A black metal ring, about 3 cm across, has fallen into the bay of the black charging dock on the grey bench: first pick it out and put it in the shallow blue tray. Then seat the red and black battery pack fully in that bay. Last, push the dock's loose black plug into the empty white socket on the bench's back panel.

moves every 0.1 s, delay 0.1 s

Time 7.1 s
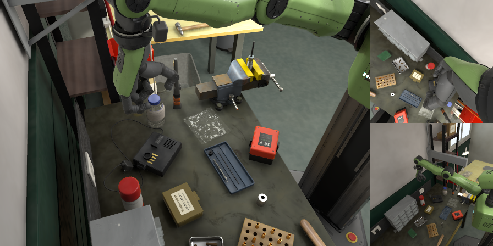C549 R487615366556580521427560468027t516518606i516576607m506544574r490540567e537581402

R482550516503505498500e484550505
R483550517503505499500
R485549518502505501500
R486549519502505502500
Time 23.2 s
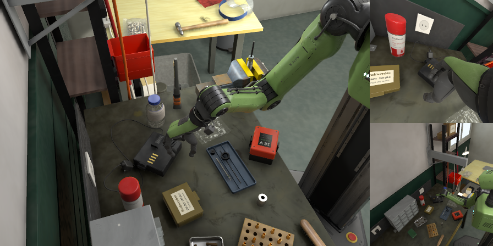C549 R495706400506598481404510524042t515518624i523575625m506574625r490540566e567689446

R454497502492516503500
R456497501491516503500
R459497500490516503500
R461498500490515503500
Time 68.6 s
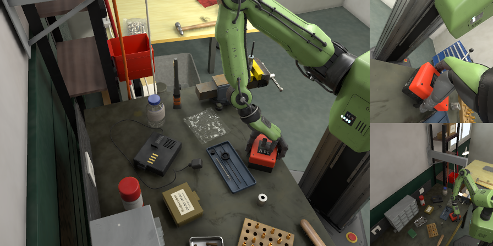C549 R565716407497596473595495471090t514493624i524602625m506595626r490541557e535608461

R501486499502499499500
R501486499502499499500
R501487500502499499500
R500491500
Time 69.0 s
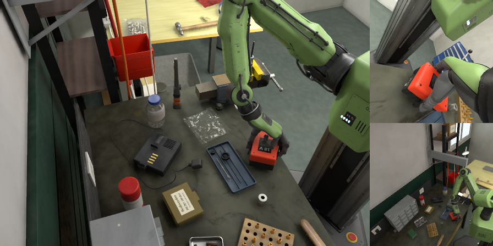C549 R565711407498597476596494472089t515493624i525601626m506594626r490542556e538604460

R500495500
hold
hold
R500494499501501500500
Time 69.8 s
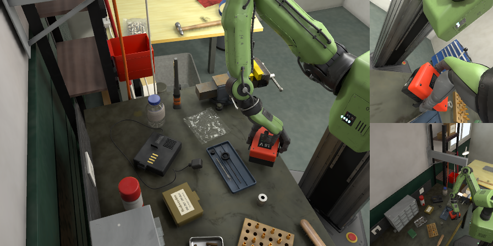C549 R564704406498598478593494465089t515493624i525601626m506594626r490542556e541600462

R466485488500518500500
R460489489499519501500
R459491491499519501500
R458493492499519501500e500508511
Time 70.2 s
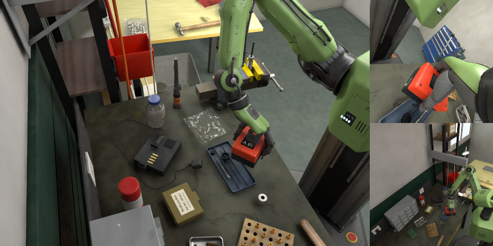C549 R549699402493598479582494442089t515493624i524601626m506594626r489543556e544600469

R458494494500519501500
R458495495500519500500
R458493497500519501500
R460496499500519501500
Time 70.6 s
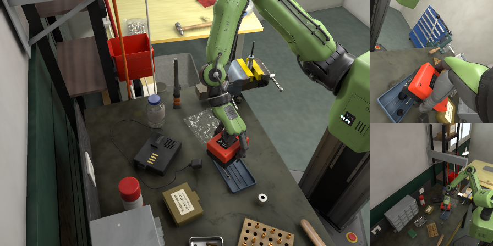C549 R531697400487597482563494422089t515493624i524601626m506594626r489543556e544603473

R460496500500519501500
R461496501500520500500
R462495502500520500500
R463495503500519501500
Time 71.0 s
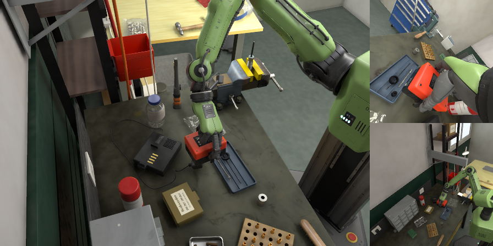C549 R514696400483598486538494408089t515493624i524601626m506594626r489543556e543605475

R463496503500519501500t500534502i499490502m500486500
R464496503500519501500
R465496503501519501500
R465494503501519501500
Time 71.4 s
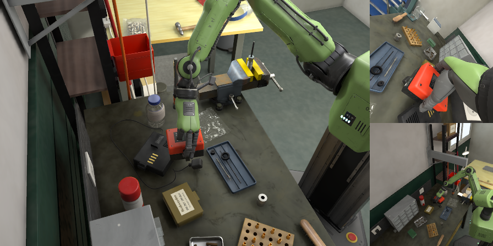C549 R499695402479597491512494401089t514493624i524601626m506595626r489543556e542606474

R466496503501519501500
R466497502501519501500
R466498501501519501500
R466500499501519502500
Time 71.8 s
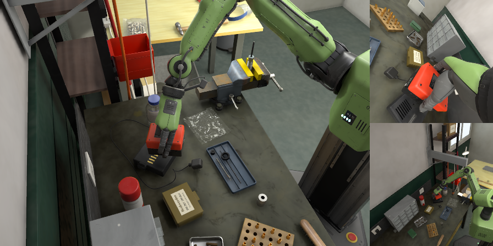C549 R484694404477597499484496401089t514493624i524601626m506595626r489543556e540604469

R467504497502518502500
R473510496502516502500
R480515496502513502500
R489516497501510502500
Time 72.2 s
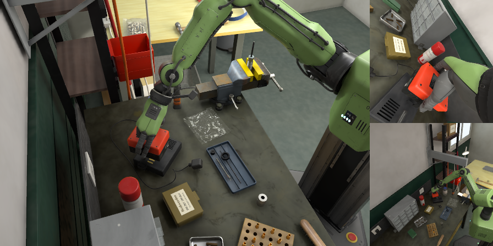C549 R472697404476597508460498408089t514494624i524601626m506595626r489543556e536604458

R495512497500506502500
R500506498500503501500
hold
hold
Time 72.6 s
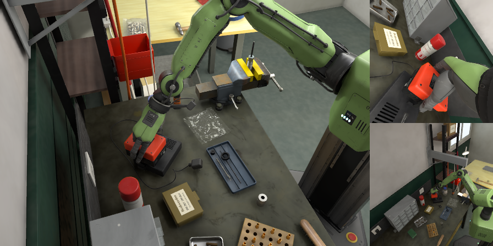C549 R469702403475596511453498412089t514493624i524601626m506595626r489543556e534606453

hold
R501499501
R501501501
R501502501
R501502501500500501500
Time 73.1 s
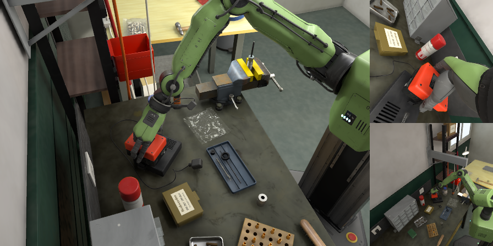C549 R470702404475596511453498412089t514493624i524601626m506595626r489543556e534606453

hold
hold
Ri498491502m501486499
hold
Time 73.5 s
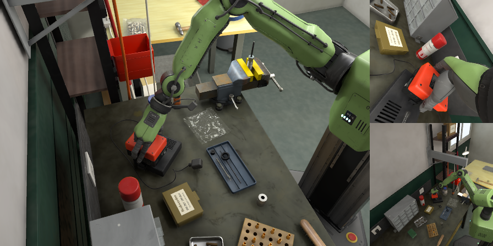C549 R470703404475596511453498412089t514493624i524601626m506595626r489543556e534607454

hold
hold
R500499499
R500500499
R501501499500500500500
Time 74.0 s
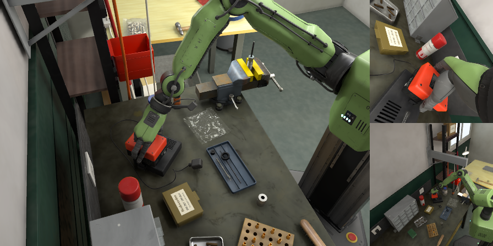C549 R470703404475596511453498412089t514494624i524601626m506595626r489543556e534607454

R501502499e500503499
R500502499e500505499
R500502499e500505499
R500502499e500504499
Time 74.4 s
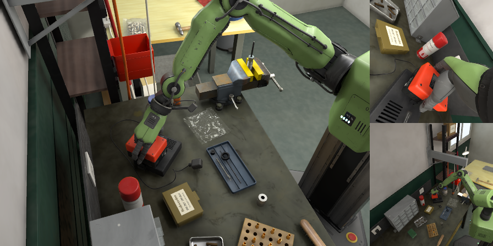C549 R470704404475596511453498412089t514494624i524601626m506595626r489543556e534608454

R501503500e500505499
R500503500e500505499
R500504500e500505499
R500505499e500506498
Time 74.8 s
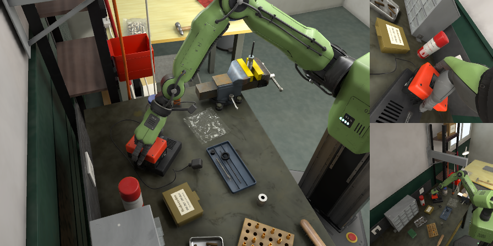C549 R470706404475596511453497412089t514494624i524602626m506595626r489543556e534609454

R500505499e500506498
R500504499e500505498
R501504500e499505498
R501506500e499505499
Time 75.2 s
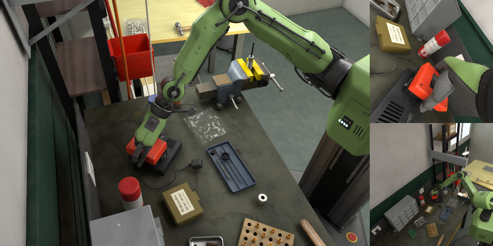C549 R470708404474596511453497412089t514494624i524602626m506595626r489543556e534612453

R501507500t503534502i498492502e499506499
R500509500e499507500
R501510501e499507500
R501512501t503535502i499487503m500487499e498507501
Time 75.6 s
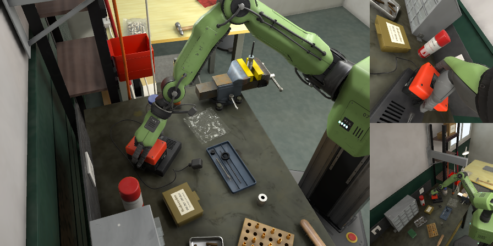C549 R470708404474596511453497412090t513494624i524602626m506595626r489543556e534613453

hold
R498501499
R498501500
hold
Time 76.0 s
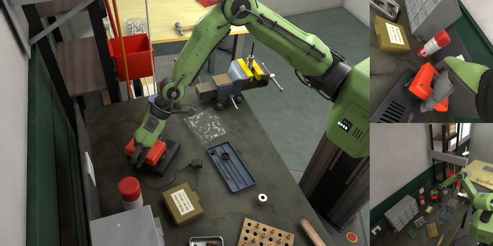C549 R469708403475596511453497412089t513494624i524601626m506595626r489543556e534614452

hold
R502502502
Rt501534502i498487503m500486499
R502502502500500501500
R503502503
R504502506500498500500
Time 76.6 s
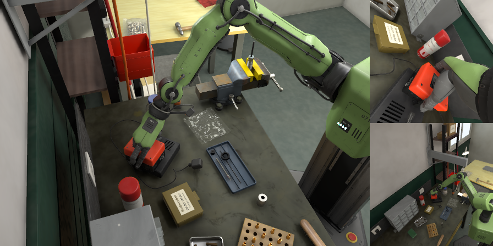C549 R468708403474596511453497412089t513494624i524601626m506595626r489543556e534614452

R505502509500496500500
R506502510500496500500
R506502510500496500500
R505502508500496500500
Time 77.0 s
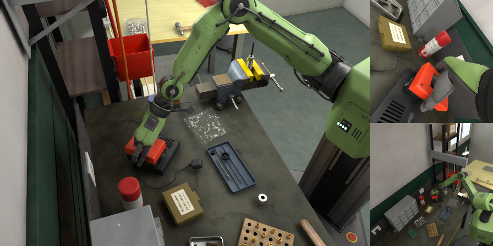C549 R469708405474596510456497410089t513494624i524601626m506596626r489543556e535614456

R505502506500497500500
R503502504
hold
hold
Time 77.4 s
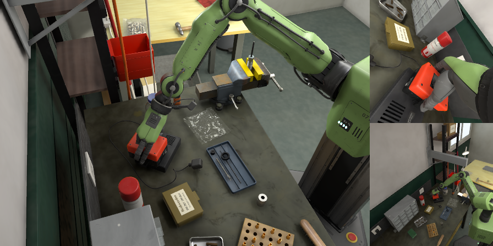C549 R471708407474596509460498409089t513495624i524601626m506596626r489543556e535614459

R500499500500500500500
hold
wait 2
R500499500500500500500t500533502m501485499
hold
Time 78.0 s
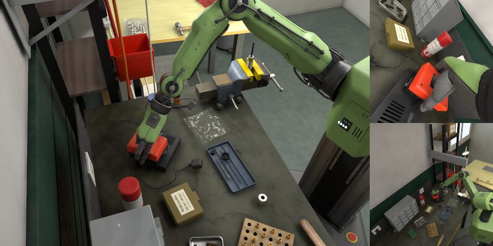C549 R471707407474596509460498409089t513495624i524601626m506596626r489543556e535614459

hold
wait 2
R501501500t500518503i499493502m500492500
R501502501500500501500t500502500i500499500m500499500
R502503502500499501500t500499500i500501500m500501500
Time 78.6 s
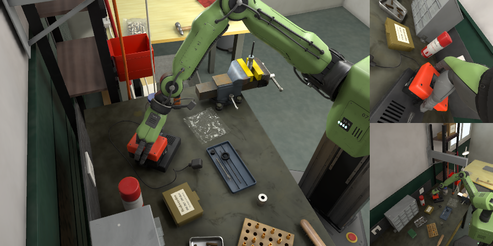C549 R471707407474596509460498409090t513494624i525601626m506596626r489543556e535614459

Rt501499500i500501500m500502500
Rt501501500m500503500
Rt501502501m500503500
Ri500498501m500503500
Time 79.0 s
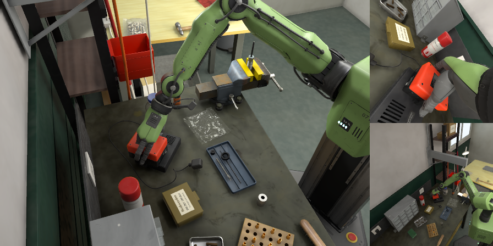C549 R471708407473596509460497408096t512487623i525605625m506600626r489543556e535614459

Rt501502501m500502500
Rt501503501i499497501
Rt501504501i499496501
Rt501505502i499495502
hold
Rt501505502i500496501
Rt501506502
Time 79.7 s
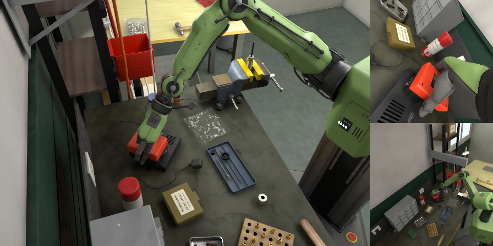C549 R471708407473596509460497408096t512487622i524604625m506602626r489543556e535614460

hold
R500500500t502507502
R500497500t502507502e500497501
R500492500t502507502e500491501
R501485500t501506502i500498501e500485501
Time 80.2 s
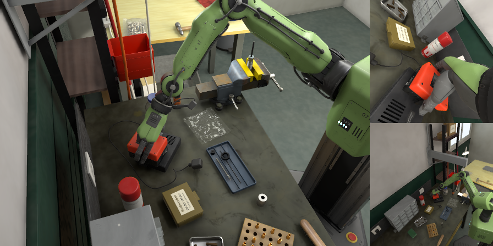C549 R471707407473596509460498408096t514489623i524602625m506602626r489543556e535614460

R501480500e500480501
R500476500t499503500i500499500e501478502
R500473500t499501500i500501500e502477503
R500473500t500495499i500504499m500503500r500498504e501476502
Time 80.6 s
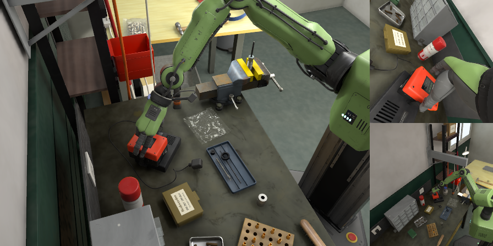C549 R471698407473596509461497408091t514495625i524599626m506602626r489543556e535606460

R501474501t501494499i500507498m500504500r501497506e501477502
R501477501m500503499r501497507e500477501
R501476500t501498499r500499506e500477501
R501476500r500500504e500477500
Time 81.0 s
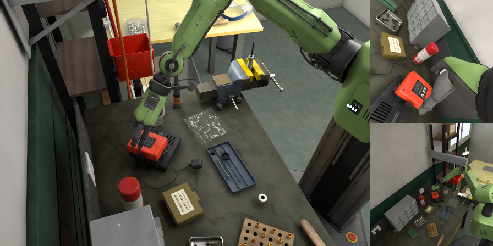C549 R471688407473596508461497408096t515489623i524605625m506606626r490540563e535596461

R501476500e500477500
R501477501t500499500e500477500
R500477501r500500501e500477500
R500475500e500477500
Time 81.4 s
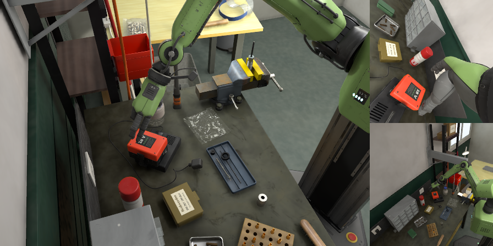C549 R471678407473596508461497408096t515487623i524605625m506606625r490540565e535586460

R501476500e500477500
R501475500e500477500
R501475500e500477500
R500476500e500477500
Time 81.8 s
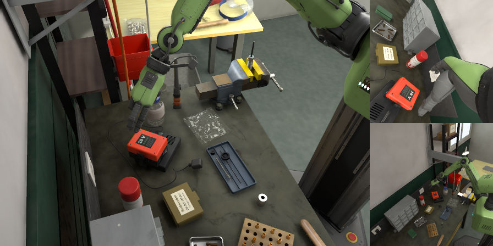C549 R471668407473596508461497408096t515488623i524605625m506606625r490540566e535576460

R500476500e500477500
R500476500e500477500
R501476500e500477501
R501479501e499478500
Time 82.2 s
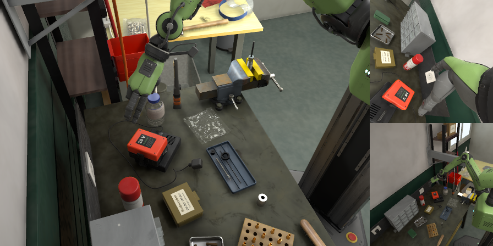C549 R471658407473596508461497408096t515488623i524605625m506606625r490540566e535566460

R501483501e498480498
R500488500e499486498
R500494499e500492499
hold
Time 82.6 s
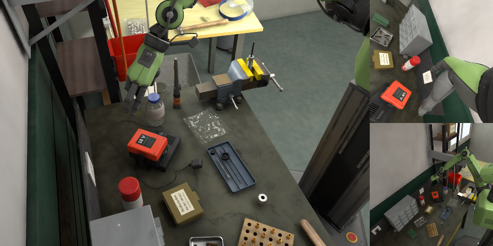C549 R471652407473596509460497408096t515488623i524605625m506606625r490540566e535558460

hold
R501500500t500501500i499499500m500499500
R505502501499501500500t500509501i499491501m500490500
R510507503497502499500t500511501i500487500m500487500
R519513505495503499500t500515501i500487500m500488500
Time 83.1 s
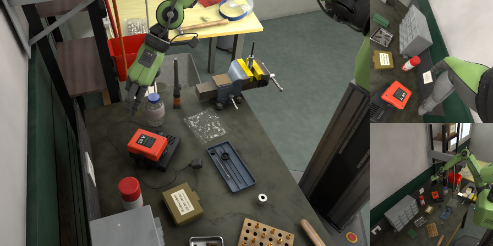C549 R472652407473596508460497408096t515490623i523602625m506603625r490540566e535558461

R528519507493504499500t500513500i500489500m500488500
R537525509491506498500t500513500i500489500m501488500
R542528510490507497500t500507500i500495500m501494500
R545529509491507497500t500506500i500495500m500495500
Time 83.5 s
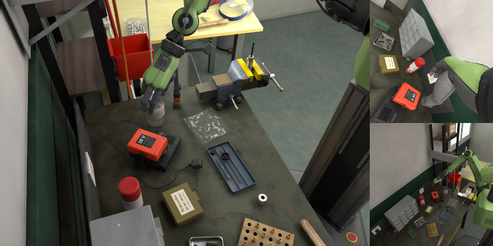C549 R483660410475597501454489412063t515508624i523585625m506586625r490540566e536564472

R546529509492507497500i500498500m500499500
R548529509492507497500t501512499i500494500m500494499r500500498
R548528509492508496500t500502500i500498500m500498500r500500499
R549526509492509496500t500498500i500501500r500500501
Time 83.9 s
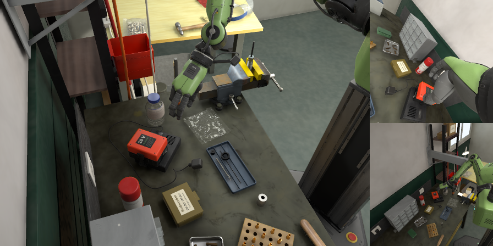C549 R502672413478597490445480419050t515515624i523580625m506581625r490540566e540581491

R548525508492509496500i500502500r500500501
R546523507493510496500
R542520505493511496500
R537517502493512497500
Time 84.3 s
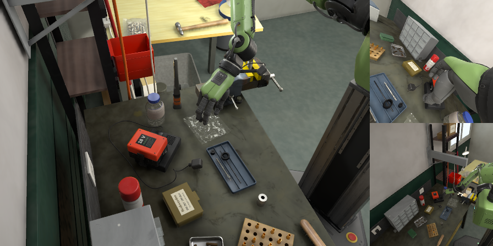C549 R522682416482597482433474430051t515514624i523580625m506580625r490540566e555610509

R530515500494512497500
R522514497494513498500
R514513493495513499500
R506512487496514499500
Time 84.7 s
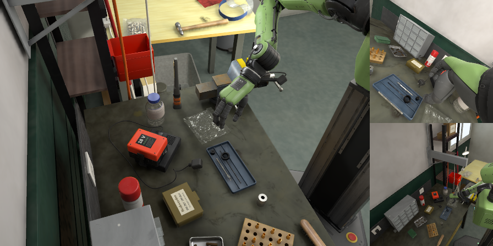C549 R534689416481595476421471446052t515513624i523580625m506580625r490540566e582641513

R499512482497514498500
R491514475499514496500
R483515470500513492500
R474514467502512488500
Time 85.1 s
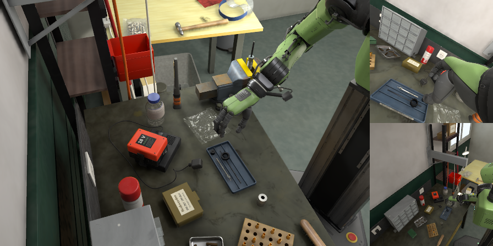C549 R534694409479595476411471464052t515513624i523580625m506580625r490540566e606671491

R467513468504510486500
R463511476506509485500
R463509486507510485500
R465506496507511486500
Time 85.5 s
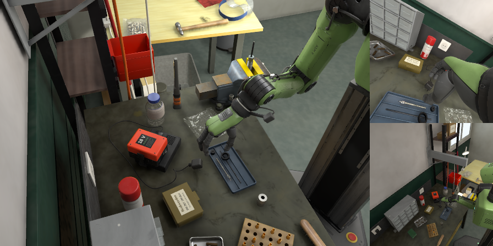C549 R522700397494598484403490477052t515513624i523580625m506580625r490540566e598684459

R468506502507512487500
R475507505507512488500
R483508505506511487500
R491508504505510488500
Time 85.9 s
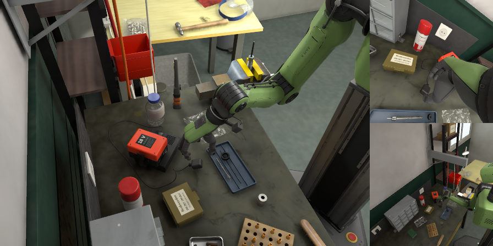C549 R510703397512599493401511494052t515513624i523580625m506580625r490540566e580682447

R496507503504509490500
R499506502503507492500
R500504501502504495500
R500502500501502498500
